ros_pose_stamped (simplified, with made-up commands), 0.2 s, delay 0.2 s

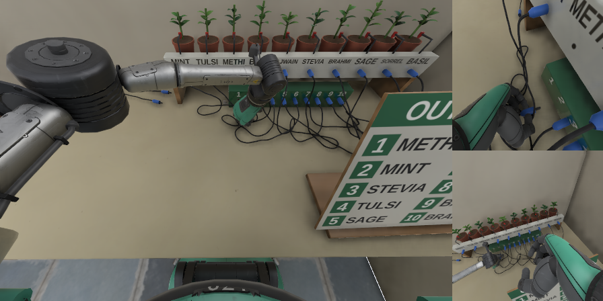R 365 -289 426, 21 61 -76, 83 -52 -20, 14, tips 17 26 106, 17 68 108, 6 43 74, -10 41 66, -22 39 60. L 595 -90 25, 42 -45 -79, 1 -87 50, 3, tips 17 -34 107, 18 -57 109, 7 -45 62, -10 -43 56, -22 -42 51. Base. Head 0 43. Camera 171 0 409, 57 0 -82, 0 -100 0
right_pose: {position: {x: 0.3652, y: -0.2893, z: 0.4257}, orientation: {x: -0.837, y: -0.425, z: -0.246, w: 0.242}}
right_gripper: {position: 0.0143}
right_thumb: {thumb_x: 0.0168, thumb_y: 0.0262, thumb_z: 0.1060}
right_index: {index_x: 0.0175, index_y: 0.0677, index_z: 0.1080}
right_middle: {middle_x: 0.0061, middle_y: 0.0433, middle_z: 0.0742}
right_ring: {ring_x: -0.0095, ring_y: 0.0407, ring_z: 0.0659}
right_little: {little_x: -0.0215, little_y: 0.0393, little_z: 0.0599}
left_pose: {position: {x: 0.5947, y: -0.0905, z: 0.0246}, orientation: {x: 0.944, y: 0.058, z: 0.207, w: 0.251}}
left_gripper: {position: 0.0025}
left_thumb: {thumb_x: 0.0170, thumb_y: -0.0338, thumb_z: 0.1066}
left_index: {index_x: 0.0183, index_y: -0.0572, index_z: 0.1085}
left_middle: {middle_x: 0.0065, middle_y: -0.0454, middle_z: 0.0624}
left_ring: {ring_x: -0.0098, ring_y: -0.0430, ring_z: 0.0556}
left_little: {little_x: -0.0218, little_y: -0.0415, little_z: 0.0508}
base: {forward: 0.0000, left: 0.0000, turn_left: 0.000}
head: {pan: 0.001, tilt: 0.750}

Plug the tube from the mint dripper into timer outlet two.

right_pose: {position: {x: 0.3652, y: -0.2892, z: 0.4257}, orientation: {x: -0.837, y: -0.425, z: -0.246, w: 0.242}}
right_gripper: {position: 0.0144}
right_thumb: {thumb_x: 0.0168, thumb_y: 0.0267, thumb_z: 0.1053}
right_index: {index_x: 0.0166, index_y: 0.0676, index_z: 0.1078}
right_middle: {middle_x: 0.0061, middle_y: 0.0434, middle_z: 0.0743}
right_ring: {ring_x: -0.0096, ring_y: 0.0400, ring_z: 0.0654}
right_little: {little_x: -0.0214, little_y: 0.0393, little_z: 0.0600}
left_pose: {position: {x: 0.6100, y: -0.0918, z: 0.0277}, orientation: {x: 0.943, y: 0.069, z: 0.205, w: 0.253}}
left_gripper: {position: 0.0000}
left_thumb: {thumb_x: 0.0176, thumb_y: -0.0408, thumb_z: 0.1034}
left_index: {index_x: 0.0195, index_y: -0.0507, index_z: 0.1050}
left_middle: {middle_x: 0.0066, middle_y: -0.0454, middle_z: 0.0623}
left_ring: {ring_x: -0.0099, ring_y: -0.0432, ring_z: 0.0552}
left_little: {little_x: -0.0213, little_y: -0.0410, little_z: 0.0516}
base: {forward: 0.0001, left: 0.0000, turn_left: 0.000}
